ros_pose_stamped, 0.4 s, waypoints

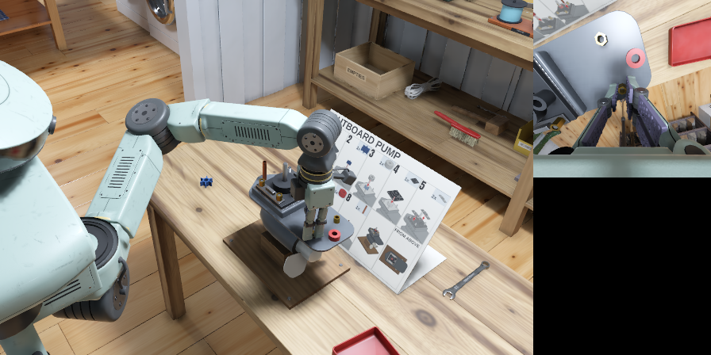R 678 -74 224, 0 0 -100, -38 -93 0, 12. Base. Camera 112 -639 1008, 48 61 -63, 79 -61 0
pose: {position: {x: 0.6778, y: -0.0740, z: 0.2241}, orientation: {x: -0.981, y: 0.193, z: 0.000, w: 0.000}}
gripper: {position: 0.0123}
base: {forward: 0.0000, left: 0.0000, turn_left: 0.000}

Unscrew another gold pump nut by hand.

pose: {position: {x: 0.6778, y: -0.0740, z: 0.2241}, orientation: {x: -0.981, y: 0.193, z: 0.000, w: 0.001}}
gripper: {position: 0.0273}
base: {forward: 0.0000, left: 0.0002, turn_left: 0.000}
